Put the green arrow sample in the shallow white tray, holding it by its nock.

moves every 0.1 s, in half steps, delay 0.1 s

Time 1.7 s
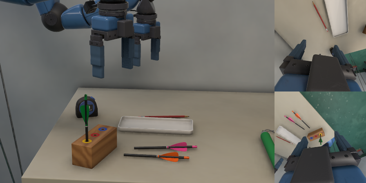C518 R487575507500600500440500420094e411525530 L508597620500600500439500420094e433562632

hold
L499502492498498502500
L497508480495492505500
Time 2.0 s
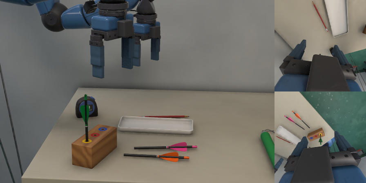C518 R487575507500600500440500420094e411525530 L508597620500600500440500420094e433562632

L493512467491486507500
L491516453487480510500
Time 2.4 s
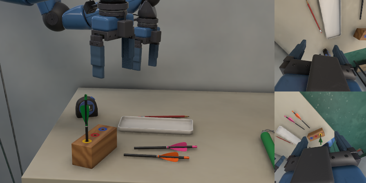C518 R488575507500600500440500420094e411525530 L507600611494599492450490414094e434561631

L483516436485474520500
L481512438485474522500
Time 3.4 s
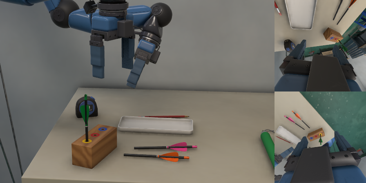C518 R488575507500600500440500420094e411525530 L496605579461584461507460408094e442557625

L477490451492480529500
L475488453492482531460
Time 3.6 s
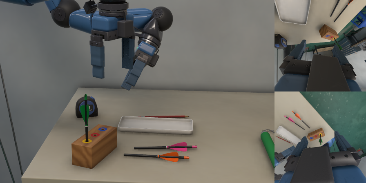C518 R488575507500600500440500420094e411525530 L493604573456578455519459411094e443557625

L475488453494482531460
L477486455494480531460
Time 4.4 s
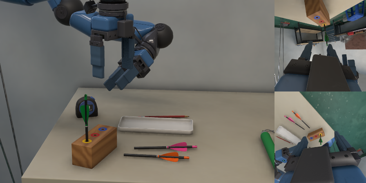C518 R488575507500600500440500420094e411525530 L484598553440548436559472424052e446554620

L480482456497484533500
L480482456497484533500
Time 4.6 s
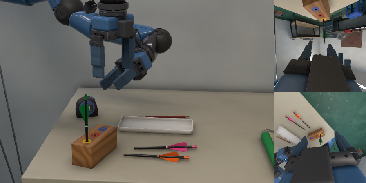C518 R488575507500600500440500420094e411525530 L481596548439539431567478429052e446554619

R498498500 L482484460496486531500
L483488466498488529500
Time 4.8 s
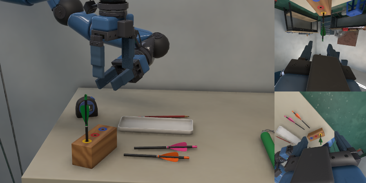C518 R488575507500600500440500420094e411525530 L479594543439530427573486433052e445554618

L488490471497490523500
L491494477498490516500
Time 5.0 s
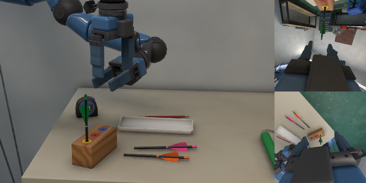C518 R487575507500600500440500420094e411525530 L478593540439524424577494436052e445554617

L491496483498494512500
L495496491499496508500
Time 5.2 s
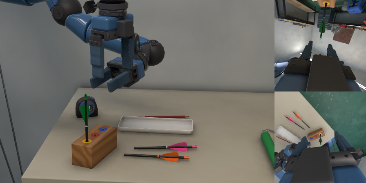C518 R487575507500600500440500420094e411525530 L477592537440520422579498439052e444554617

L497496496501498504500
hold
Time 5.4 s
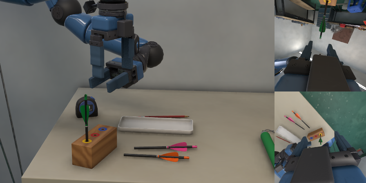C518 R487575507500600500440500420094e411525530 L476592537440518422580500439052e444554616

hold
L500500498
L492502489
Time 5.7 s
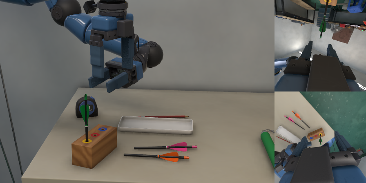C518 R487575507500600500440500420094e411525530 L476592537440518422580500439052e444554616

L485504478498500500474
L475506467
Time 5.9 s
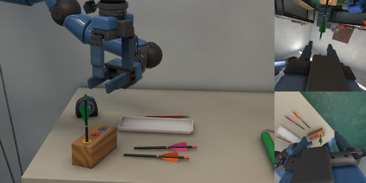C518 R487575507500600500440500420094e411525530 L475592535440518422580500439052e444554616

L470506462
L473506466
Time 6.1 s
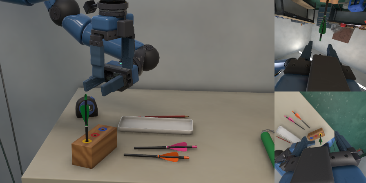C518 R487575507500600500440500420094e411525530 L472593531440517422580500439051e443554615

L476506471
L483504480
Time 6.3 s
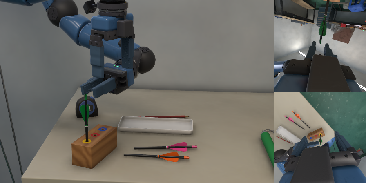C518 R487575507500600500440500420094e411525530 L469594527440517422580500439026e442555613

L490502487
hold
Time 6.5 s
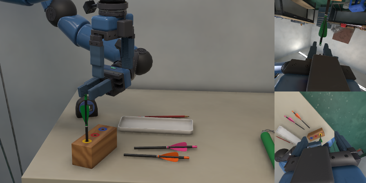C518 R487575507500600500440500420094e411525530 L468594525440517422580500439026e441555612

hold
L500500500500500500474
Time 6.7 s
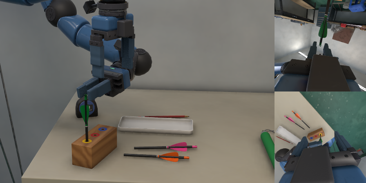C518 R487575507500600500440500420094e411525530 L468594525440517422580500439026e441555612

hold
hold
hold
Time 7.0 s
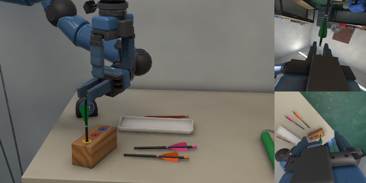C518 R487575507500600500440500420094e411525530 L468594525440517422580500439022e441555612

hold
hold
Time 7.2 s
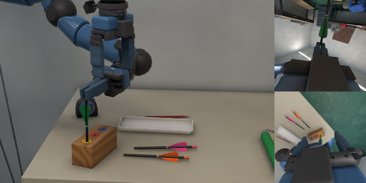C518 R487575507500600500440500420094e411525530 L468594525440517422580500439006e441555612

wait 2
L500490500
L498478502
